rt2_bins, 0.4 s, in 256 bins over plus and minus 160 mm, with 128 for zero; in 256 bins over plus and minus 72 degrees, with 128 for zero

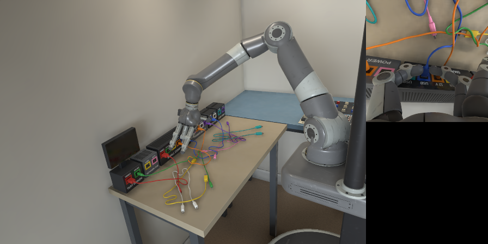R 643 89 50, 18 12 -98, -26 96 7, 13, tips 0 -21 158, 30 126 156, 0 15 160, -30 125 157. Base. Camera -143 940 653, 63 -67 -40, -76 -64 -13

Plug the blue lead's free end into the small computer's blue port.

0 130 127 128 128 128 128 254 128 128 128 128 128 128 128 128 128 128 128 128 128 128 128
